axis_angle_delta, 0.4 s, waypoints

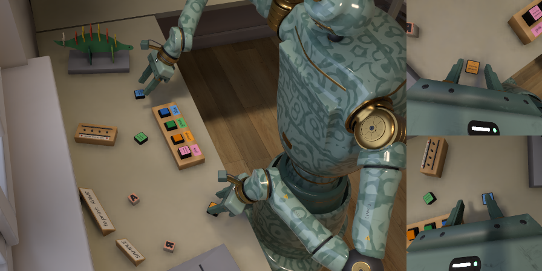R 507 -362 77, 58 -2 -81, -4 -100 -1, 48. L 435 117 44, 41 -40 -82, -72 -70 -2, 49. Base. Camera 777 718 1147, -27 -58 -76, -93 35 6

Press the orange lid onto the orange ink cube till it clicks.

right position: 1.6 -3.9 -3.2; rotation: -0.25 0.10 -0.96 1.9
left position: 0.0 0.0 0.0
base: 0.0 0.0 0.0
